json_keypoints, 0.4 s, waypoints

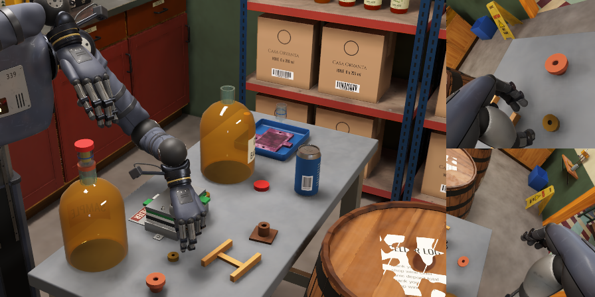R 494 34 459, 0 0 -100, 100 0 0, 96, tips 15 -12 123, 21 106 124, 4 106 125, -13 107 122, -28 104 102. L 541 211 63, 0 0 -100, -93 36 0, 36, tips 15 -22 125, 24 -72 126, 6 -72 126, -10 -40 66, -21 -39 60. Camera 1517 -562 987, -65 60 -47, 68 73 0
{"right": {"points": [494.2, 33.7, 578.9, 436.0, 33.8, 459.0, 552.0, 33.8, 458.8], "thumb": [14.9, -12.0, 123.1], "index": [21.1, 105.6, 124.2], "middle": [3.9, 106.3, 125.3], "ring": [-12.6, 106.7, 121.6], "little": [-28.2, 104.3, 102.2]}, "left": {"points": [540.5, 210.2, 182.6, 514.8, 220.6, 62.5, 566.8, 200.7, 62.6], "thumb": [14.7, -21.6, 124.6], "index": [23.9, -72.0, 125.7], "middle": [6.1, -72.5, 125.5], "ring": [-9.7, -39.9, 65.8], "little": [-21.4, -38.7, 59.6]}}

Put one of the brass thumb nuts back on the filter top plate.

{"right": {"points": [494.6, 34.5, 578.9, 436.5, 34.6, 458.9, 552.5, 34.6, 458.8]}, "left": {"points": [522.1, 193.5, 164.4, 499.8, 210.1, 44.4, 544.7, 177.0, 44.4], "thumb": [14.8, -21.6, 124.6], "index": [23.8, -72.1, 125.7], "middle": [6.0, -72.8, 125.5], "ring": [-9.8, -40.0, 65.6], "little": [-20.7, -38.7, 59.1]}}
